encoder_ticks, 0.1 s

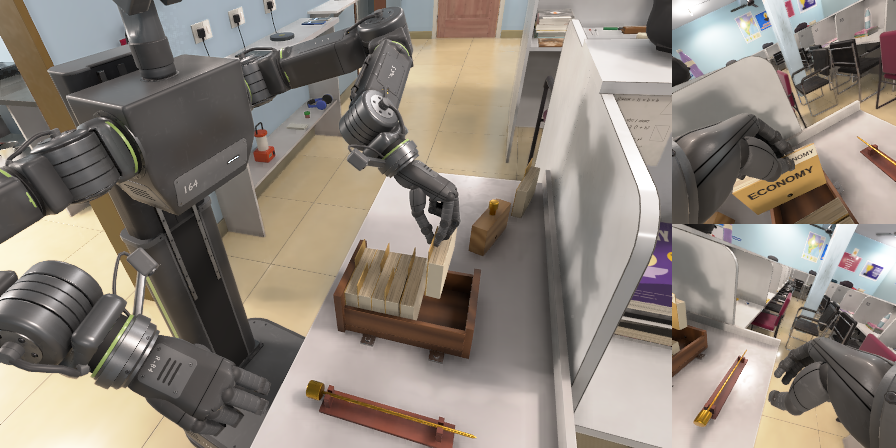R joints 104 87 -99 114 91 -46 34, 501 -330 211, 10 41 -91, 99 0 11, 16, tips 13 25 104, 20 54 105, 5 54 105, -8 34 56, -18 33 50. L joints 107 25 -105 103 55 -65 107, 583 -1 206, 18 -29 -94, -97 -19 -13, 0, tips 12 -36 104, 20 -44 105, 5 -44 104, -9 -35 47, -18 -35 43. Torso joints 707. Base. Camera 736 -470 598, -46 66 -59, 85 52 -8
3234,3042,923,3347,3086,1527,2440,16,13,25,104,20,54,105,5,54,105,-8,34,56,-18,33,50,3266,2334,851,3225,2673,1308,3269,0,12,-36,104,20,-44,105,5,-44,104,-9,-35,47,-18,-35,43,707,0,0,2048

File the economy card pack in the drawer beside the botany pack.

3234,3042,923,3348,3086,1527,2440,16,13,25,104,20,54,105,5,53,105,-8,34,56,-17,33,50,3233,2320,826,3216,2620,1322,3305,0,19,-72,79,15,-23,94,4,-26,93,-9,-36,47,-18,-34,44,707,0,0,2048
